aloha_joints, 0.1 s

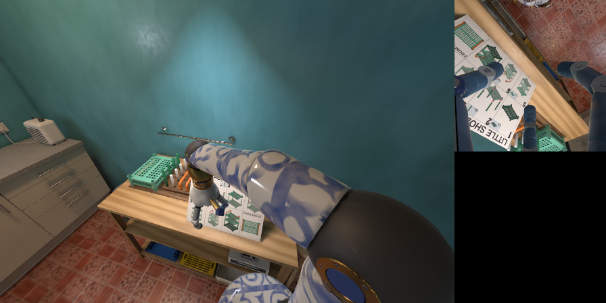R joints -29 -1 4 112 0 70 -57, 349 188 352, 0 0 -100, 0 100 0, 74, tips 0 -45 146, 39 22 147, -39 22 147. Torso joints 582. Base. Camera 28 144 826, 83 -7 -56, -8 -100 0
[-0.509, -0.026, 0.065, 1.946, 0.002, 1.220, -0.998, 0.52, 0.000, -0.045, 0.146, 0.039, 0.022, 0.147, -0.039, 0.022, 0.147, 0.582, 0.000, 0.000, 0.000]

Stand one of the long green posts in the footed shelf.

[-0.509, -0.026, 0.064, 1.947, 0.002, 1.221, -0.998, 0.53, 0.000, -0.045, 0.146, 0.040, 0.023, 0.147, -0.040, 0.023, 0.147, 0.582, 0.023, 0.056, -0.058]
